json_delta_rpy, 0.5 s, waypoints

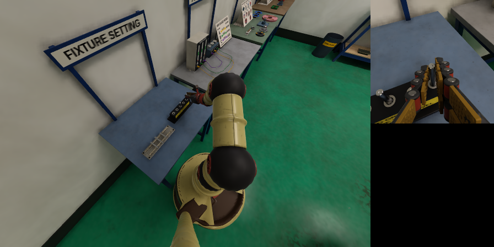R 611 -320 131, 83 -4 -55, -6 -100 -2, 11. Camera 31 146 889, 42 -32 -85, -60 -80 0

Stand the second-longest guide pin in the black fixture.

{"arm": {"position": {"x": 0.1, "y": -0.2, "z": -11.9}, "rotation": {"roll": 0.0, "pitch": -0.1, "yaw": -0.1}, "grip": 0.00}}
